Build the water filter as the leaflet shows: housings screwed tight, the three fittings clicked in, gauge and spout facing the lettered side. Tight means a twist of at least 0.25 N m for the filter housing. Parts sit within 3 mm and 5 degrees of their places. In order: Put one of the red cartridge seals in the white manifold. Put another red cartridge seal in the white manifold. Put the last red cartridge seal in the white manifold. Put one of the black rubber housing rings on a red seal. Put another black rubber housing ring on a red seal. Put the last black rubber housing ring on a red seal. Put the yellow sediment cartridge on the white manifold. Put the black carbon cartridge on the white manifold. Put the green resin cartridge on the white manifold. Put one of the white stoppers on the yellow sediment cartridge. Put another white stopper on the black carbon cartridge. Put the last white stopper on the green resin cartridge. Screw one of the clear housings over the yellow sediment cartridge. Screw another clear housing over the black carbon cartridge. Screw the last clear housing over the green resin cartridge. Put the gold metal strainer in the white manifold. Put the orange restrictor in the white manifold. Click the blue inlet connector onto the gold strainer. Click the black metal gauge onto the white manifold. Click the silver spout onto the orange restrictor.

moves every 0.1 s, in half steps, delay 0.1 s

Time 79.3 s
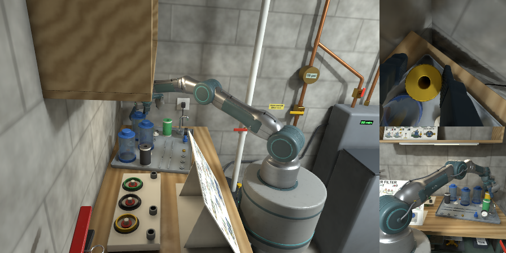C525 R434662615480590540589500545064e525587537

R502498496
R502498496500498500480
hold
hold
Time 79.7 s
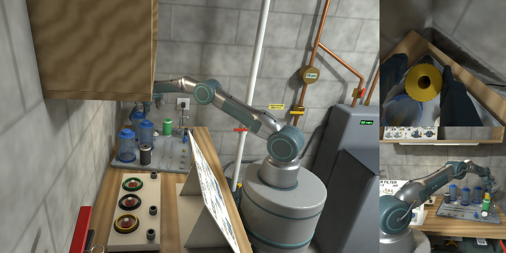C525 R434662615480590539589500546063e525587537

hold
hold
R504496497
R504494497
R504488497
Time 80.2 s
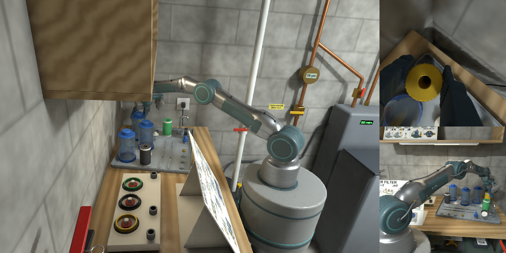C525 R434662615480590539589500546053e525587537

R502480496
R502474496
R504472497
R504480497
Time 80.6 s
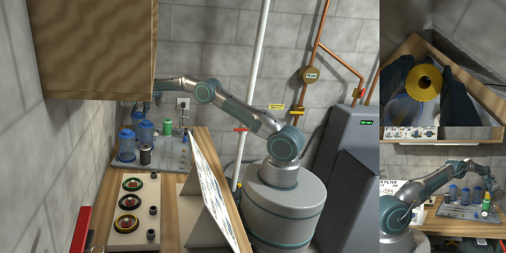C525 R434658615480590539589500546053e525585537

hold
hold
R512480490
R526458484500498500500
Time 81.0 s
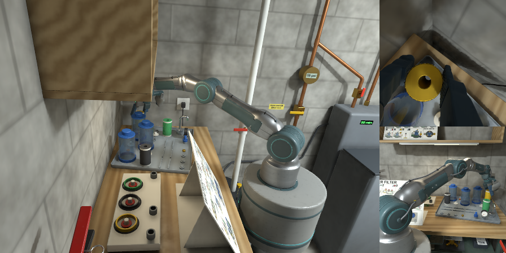C525 R434656615480590539589500546053e526583536

R547434471498496499500
R566424461496494498500
R577416455495492497500
R579418453496492495500
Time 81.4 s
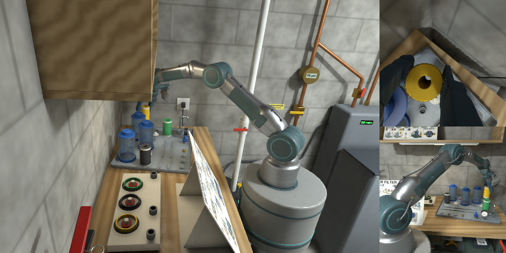C525 R447641608478590537586500550053e537559530

R573426439496494495500
R565438420496496495500
R551452400497496498500
R538466389
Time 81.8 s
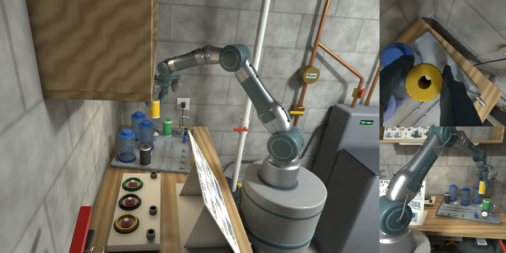C525 R461628591478591535584500554053e551540518

R527478381499498497500
R518488378
R511494375
R507498375497500501500
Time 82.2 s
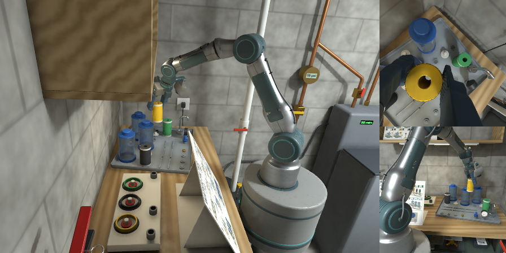C525 R466625566478591535584499555053e559530505

R504504375
R500506377
R497510378
R495512377500502500500
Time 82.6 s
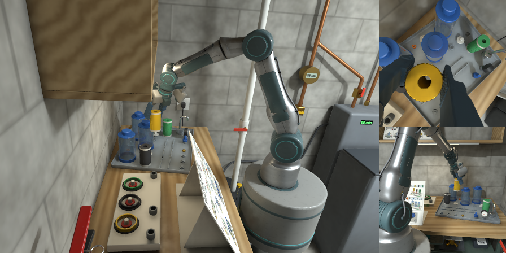C525 R466626539478591535584499555053e563527494

R495512377
R494514377499502502500
R493516379
R494516380
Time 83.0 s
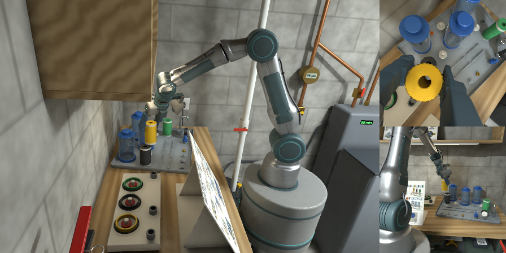C525 R464630513478591536585500553053e562526485

R492516381500502500500
R492516381
R493516380499502502500
R495516379499502502500
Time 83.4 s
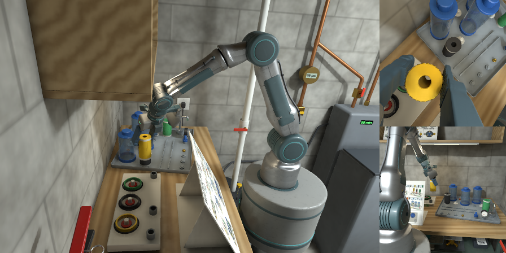C525 R462634487478590537586499552053e558528475

R495516382
R496518383500502500500
R494518382
R496518381499502502500
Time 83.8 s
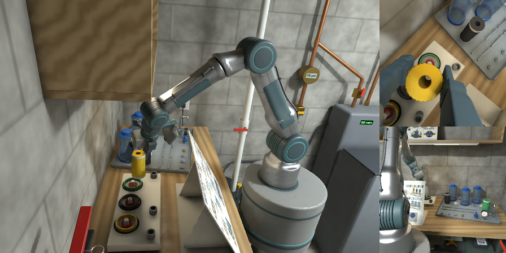C525 R461638460478590539586499550053e552533463

R496518384499504502500
R497520385
R500522387498504499500
R501522395500504500500
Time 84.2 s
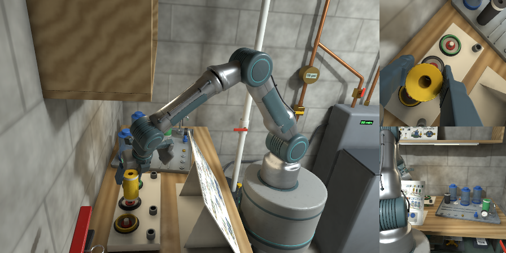C525 R460643435480589540588499547053e547541450

R502518417500504500500
R503514445
R502504474
R503498495
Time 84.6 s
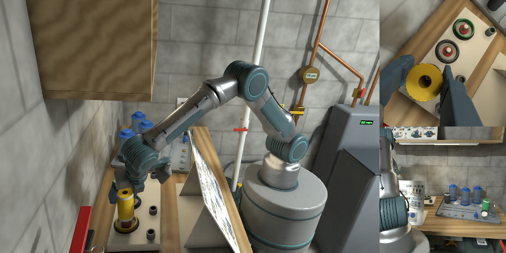C525 R460647421481589541589498546053e544547442

R504496502500500500500
hold
hold
hold
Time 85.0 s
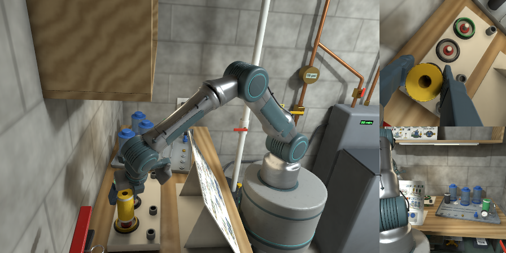C525 R460646421481589541589498546053e544547442

hold
R503496504
R502496505
R502496505
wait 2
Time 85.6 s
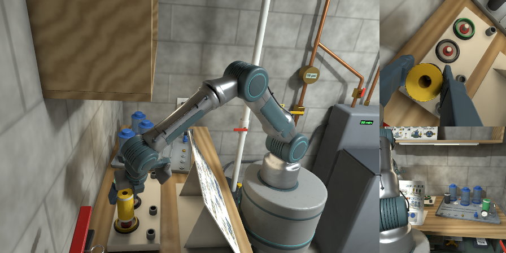C525 R460646422481589541589498546053e544547443

R502506501497500501500
R502518501
R504522502
R504520500
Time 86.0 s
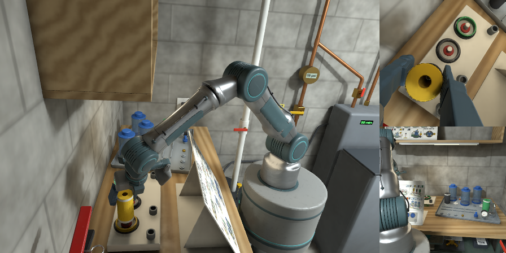C525 R460649422481590540589499546053e543548442

R504518502
R502518501
R502510501
hold
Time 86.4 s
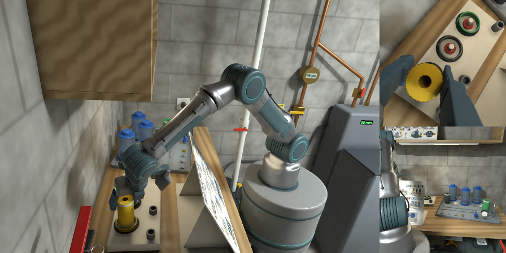C525 R460654422481590540589499546053e542549442

hold
R502500501500500500510
hold
hold
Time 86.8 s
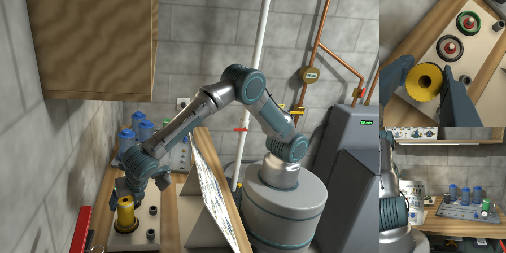C525 R460654422480590540589499546053e542550442

R504498502
R505494503
R507488504
R509474505
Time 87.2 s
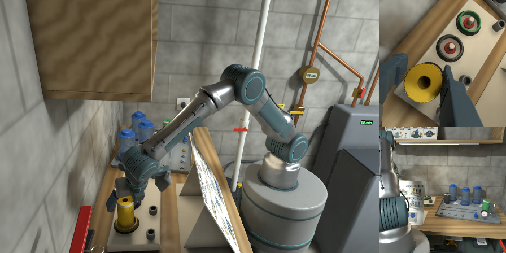C525 R460654422481590540589499546063e542549442

R507456504
R515432506
R528406510498500499500
R549392519
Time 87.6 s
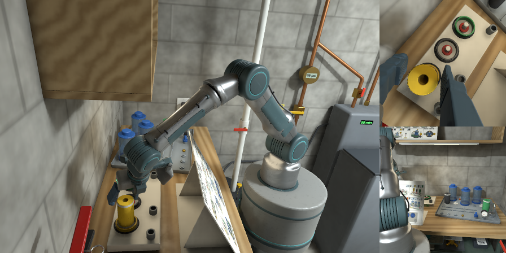C525 R462643423480590539589499546063e548542446

R567394526498498499500
R583406532
R591418537501498498500
R594428549499502497500
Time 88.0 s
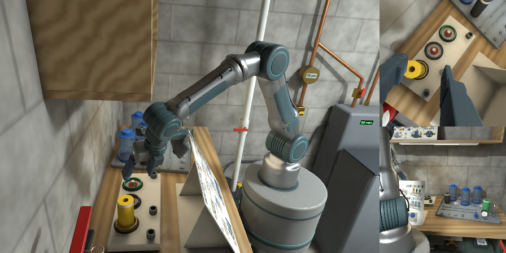C525 R477621429480590538588500547063e566528456

R591436563495506497500
R581444582490512497500
R565454599486518497500
R548466612484524497500
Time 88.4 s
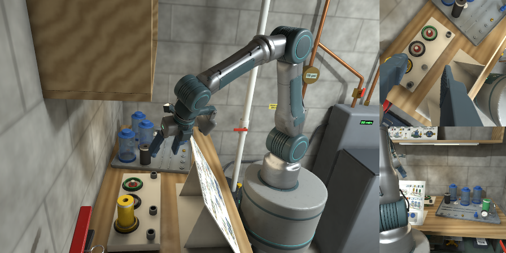C525 R495608444482593533590502543063e586519472

R531476618484530497500
R520484623482534495500
R509492626483534495500
R502496628483536496500
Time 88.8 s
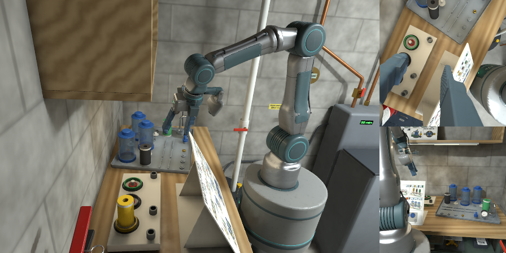C525 R501604470491597523598504521063e595517480

R500498628483538495500
R496500628485540494500
R491504628486540493500
R476512621486542497500
